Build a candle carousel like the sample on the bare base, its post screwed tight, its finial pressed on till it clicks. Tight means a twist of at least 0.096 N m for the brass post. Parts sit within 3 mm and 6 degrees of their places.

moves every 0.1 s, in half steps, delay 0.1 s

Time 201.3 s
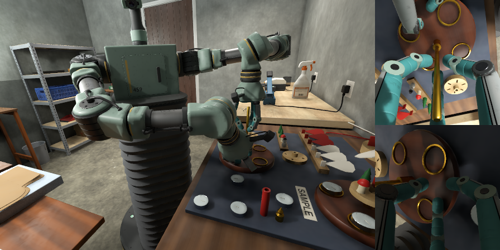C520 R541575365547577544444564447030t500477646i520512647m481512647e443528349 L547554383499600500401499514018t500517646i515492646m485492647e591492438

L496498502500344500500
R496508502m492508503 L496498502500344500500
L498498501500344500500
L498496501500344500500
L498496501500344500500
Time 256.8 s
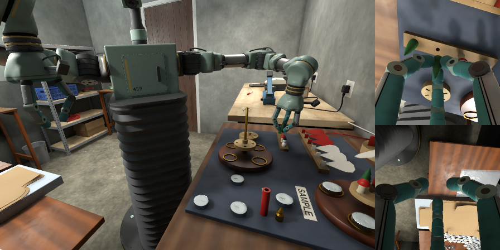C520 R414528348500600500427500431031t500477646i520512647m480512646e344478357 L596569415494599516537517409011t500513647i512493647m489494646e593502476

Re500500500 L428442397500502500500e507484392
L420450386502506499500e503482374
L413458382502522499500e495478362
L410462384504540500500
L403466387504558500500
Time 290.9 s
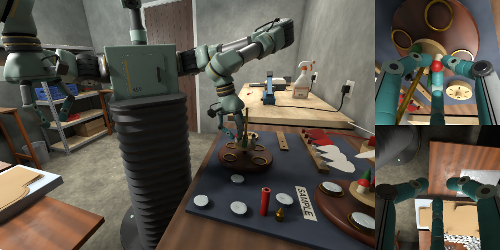C520 R413528348500600500427500431031t500477646i520512647m480512646e344478357 L539563387523597491409525534018t500516646i516492646m485492647e584482423

Lt500507500i504497500m495497500
hold
hold
hold
hold
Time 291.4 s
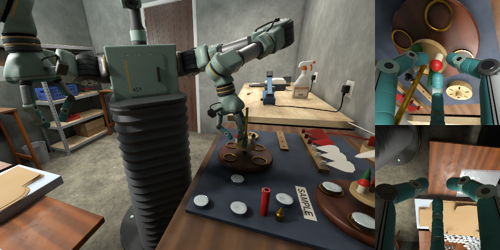C520 R413528348500600500427500431031t500477646i520512647m480512646e344478357 L539563387523597491409525534031t500523646i521488646m480488647e584482423

L501496502
L499492503
L497480504
L487466502t500505500i504497500m496497500
L468460484t500509500i507496500m493496500
L446466462502502504500m493496500
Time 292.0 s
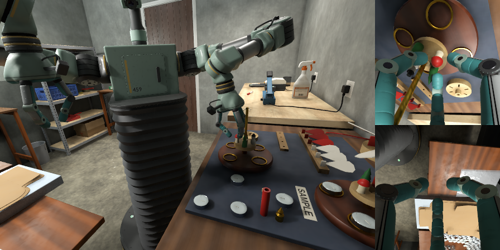C520 R413528348500600500427500431031t500477646i520512647m480512646e344478357 L538560387523597491409525534035t500526646i522487646m478487647e583480423

L424496430505502511500
L411528405508502521500
L417558385510504526500
L437570375510504529500
L487568382508504525500
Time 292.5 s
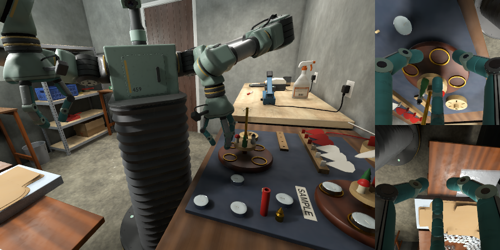C520 R413528348500600500427500431031t500477646i520512647m480512646e344478357 L523563370513599496408514536048t500532646i528484646m472484647e574482407

L536558396506502522500
L565540428503502516500
L568524458
L546510484
L524502495
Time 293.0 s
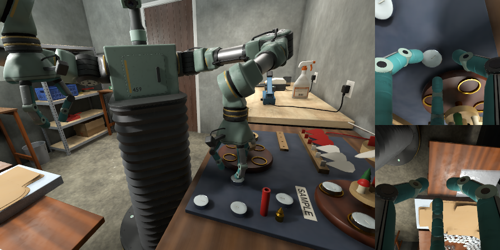C520 R413528348500600500427500431031t500477646i520512647m480512646e344477357 L529573352500600500408500538048t500532646i528484646m472484647e573493403

hold
hold
hold
hold
L502502504500494500500
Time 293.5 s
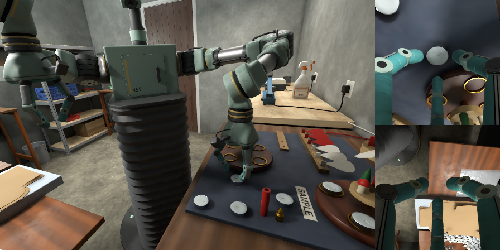C520 R413528348500600500427500431031t500477646i520512647m480512646e344478357 L531574352500600500408500538048t500532646i528484646m472484647e574493404

L502508504500490500500
L502518504500488500500
L501528502500490500500
L499534503
L499532503
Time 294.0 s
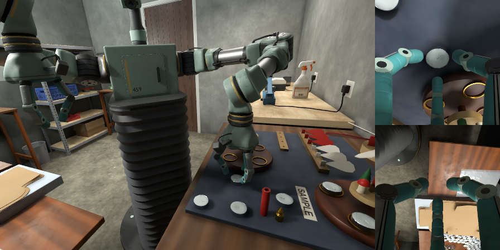C520 R413528348500600500427500431031t500477646i520512647m480512646e344478357 L531577352500600500405500532048t500532646i528484646m472484647e574495403

L499522503
hold
hold
Lt500497500i497501500m504502500
Lt500496500i496502500m504503500
Lt500496500m504503500
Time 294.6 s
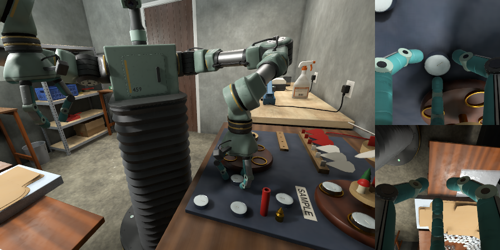C520 R413528348500600500427500431031t500477646i520512647m480512646e344477357 L531581352500600500405500532047t500532646i527484646m473484647e573498403

Lt500496500i497502500m504503500
Lt500496500i497502500m504502500
Lt500496500i497502500m504502500
Lt500496500i496502500m505502500
Lt500499499i498501499m503502498
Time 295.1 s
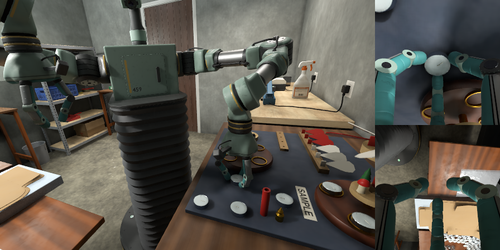C520 R413528348500600500427500431031t500477646i520512647m480512646e344478357 L531581352500600500405500532035t500526646i523487647m478488647e573498403

Lt500496498i494504497m507504496
Li493504497
Lm506503498
hold
hold
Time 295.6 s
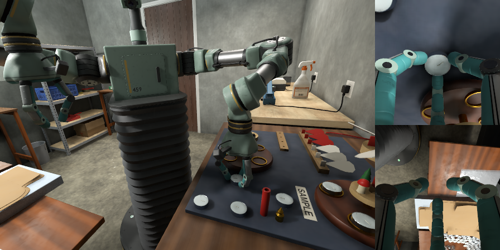C520 R413528348500600500427500431031t500477646i520512647m480512646e344478357 L531581352500600500405500532033t500525646i522488646m479488646e573498403

L495484509i494503498
L489468519
L479446544
L470434570
L467436605
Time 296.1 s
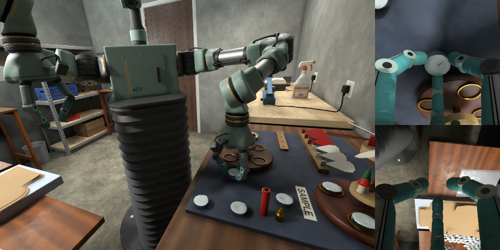C520 R413528348500600500427500431031t500477646i520512647m480512646e344478357 L529576356500600500405500532034t500525646i522488646m479488646e574496404

L472446629500502500500
L485468643500514500500
L500486645500532500500
L516502633501562502500e541488580
L531510614503586501500
